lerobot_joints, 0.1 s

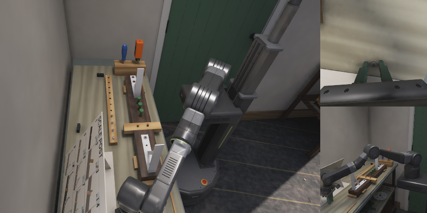R joints -53 80 25 0 75 38, 561 565 24, 0 0 -100, -26 96 0, 26. Torso joints 522. Base. Camera 645 829 871, -27 -67 -69, -96 21 17
{"j1.pos": -53.4, "j2.pos": 79.7, "j3.pos": 24.9, "j4.pos": 0.0, "j5.pos": 75.2, "j6.pos": 38.2, "grip.pos": 23, "t1.pos": 522.0, "forward.pos": 0.0, "left.pos": 0.0, "turn_left.pos": 0.0}

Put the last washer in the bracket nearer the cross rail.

{"j1.pos": -53.4, "j2.pos": 79.7, "j3.pos": 25.0, "j4.pos": 0.0, "j5.pos": 75.1, "j6.pos": 38.2, "grip.pos": 0, "t1.pos": 521.9, "forward.pos": -0.1, "left.pos": 0.1, "turn_left.pos": 0.0}
